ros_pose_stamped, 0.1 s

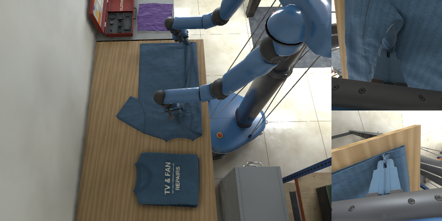R 345 -327 27, -50 0 -87, -87 0 50, 4. L 413 178 46, -45 -1 -89, 89 0 -45, 3. Base. Camera 449 789 1499, 3 -39 -92, -100 1 -3
right_pose: {position: {x: 0.3451, y: -0.3274, z: 0.0269}, orientation: {x: 0.683, y: -0.683, z: -0.184, w: 0.182}}
right_gripper: {position: 0.0036}
left_pose: {position: {x: 0.4134, y: 0.1782, z: 0.0459}, orientation: {x: -0.687, y: -0.689, z: 0.166, w: 0.161}}
left_gripper: {position: 0.0034}
base: {forward: 0.0000, left: 0.0000, turn_left: 0.000}

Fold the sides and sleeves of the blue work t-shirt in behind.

right_pose: {position: {x: 0.3449, y: -0.3275, z: 0.0268}, orientation: {x: 0.683, y: -0.682, z: -0.184, w: 0.183}}
right_gripper: {position: 0.0025}
left_pose: {position: {x: 0.4178, y: 0.1782, z: 0.0335}, orientation: {x: -0.686, y: -0.687, z: 0.172, w: 0.167}}
left_gripper: {position: 0.0021}
base: {forward: -0.0001, left: 0.0000, turn_left: 0.000}
